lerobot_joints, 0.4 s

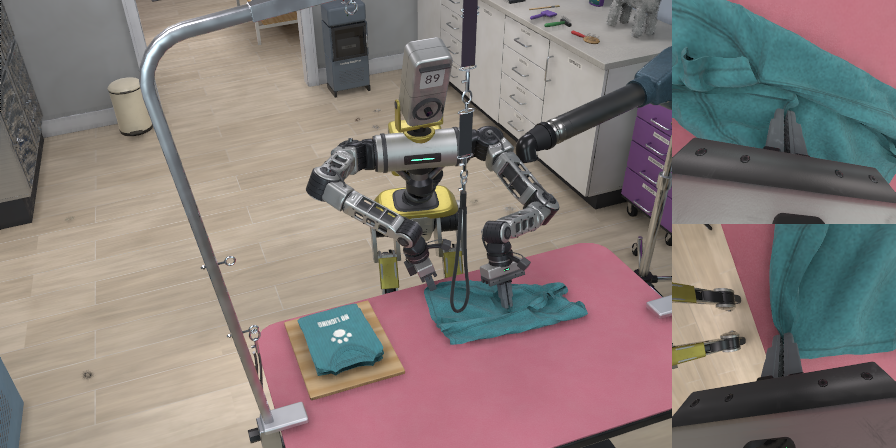R joints 106 22 -116 85 -59 59 -48, 481 -32 916, -4 31 -95, 99 16 1, 3. L joints 70 23 -59 78 -132 98 62, 588 160 920, 32 11 -94, 34 -94 0, 4. Torso joints 373. Base. Camera 1963 -279 2189, -82 -1 -57, 5 100 -8
{"right_j1.pos": 106.0, "right_j2.pos": 22.2, "right_j3.pos": -115.8, "right_j4.pos": 85.4, "right_j5.pos": -59.1, "right_j6.pos": 59.1, "right_j7.pos": -48.0, "right_grip.pos": 3, "left_j1.pos": 69.6, "left_j2.pos": 23.4, "left_j3.pos": -58.9, "left_j4.pos": 78.4, "left_j5.pos": -132.1, "left_j6.pos": 98.2, "left_j7.pos": 62.1, "left_grip.pos": 3, "t1.pos": 373.5, "forward.pos": 0.0, "left.pos": 0.0, "turn_left.pos": 0.0}

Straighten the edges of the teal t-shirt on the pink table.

{"right_j1.pos": 105.9, "right_j2.pos": 22.4, "right_j3.pos": -115.9, "right_j4.pos": 85.8, "right_j5.pos": -59.2, "right_j6.pos": 59.0, "right_j7.pos": -47.9, "right_grip.pos": 4, "left_j1.pos": 69.6, "left_j2.pos": 23.8, "left_j3.pos": -58.8, "left_j4.pos": 79.1, "left_j5.pos": -132.0, "left_j6.pos": 98.5, "left_j7.pos": 62.1, "left_grip.pos": 4, "t1.pos": 373.3, "forward.pos": 0.0, "left.pos": 0.0, "turn_left.pos": 0.0}
